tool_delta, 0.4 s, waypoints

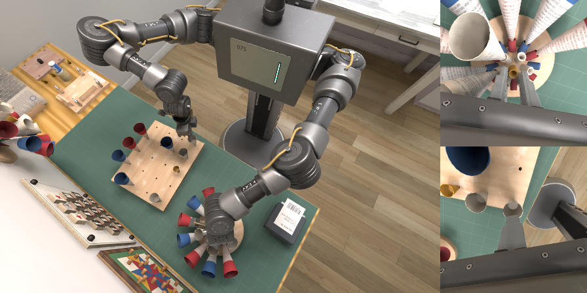R -183 769 402, 0 100 0, 3 0 100, 0. L -62 832 24, -9 99 5, 47 0 88, 21. Base. Camera 925, -6 91 40, 100 7 0

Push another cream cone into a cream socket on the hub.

R500500538500500501504 L499499510500500500494 B500500500
